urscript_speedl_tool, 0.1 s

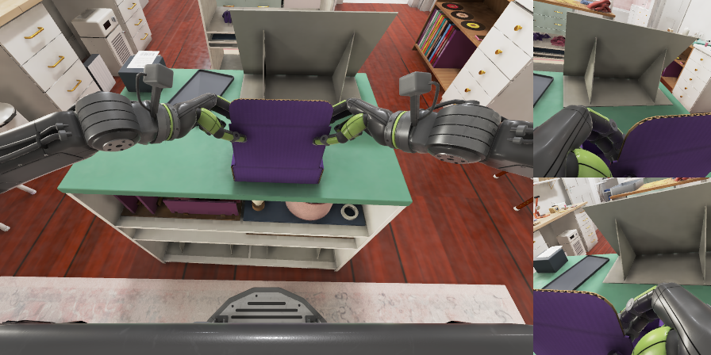R 103 329 335, -76 64 5, 4 -2 100, 8, tips 15 33 123, 23 59 125, 6 54 124, -10 42 56, -22 42 51. L -50 327 342, 77 64 -2, -5 2 -100, 11, tips 15 -33 123, 23 -61 124, 6 -56 124, -10 -42 56, -22 -42 51. Base. Head 0 55. Camera 1227, 0 82 57, 100 0 0

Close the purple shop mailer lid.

speedl(in_tool([0.000, 0.000, 0.000, 0.00, 0.00, 0.00]), a=5) # right
rq_move(255) # right
set_thumb([0.000, 0.000, 0.000]) # right
set_index([0.000, 0.000, 0.000]) # right
set_middle([0.000, 0.000, 0.000]) # right
set_ring([0.000, 0.000, 0.000]) # right
set_little([0.000, 0.000, 0.000]) # right
speedl(in_tool([0.000, 0.000, 0.000, 0.00, 0.00, 0.00]), a=5) # left
rq_move(255) # left
set_thumb([0.000, 0.000, 0.000]) # left
set_index([0.001, 0.010, -0.002]) # left
set_middle([0.002, 0.014, -0.004]) # left
set_ring([0.000, 0.000, 0.000]) # left
set_little([0.000, 0.000, 0.000]) # left
set_base([0.000, 0.000, 0.00])
set_head([0.00, 0.00])
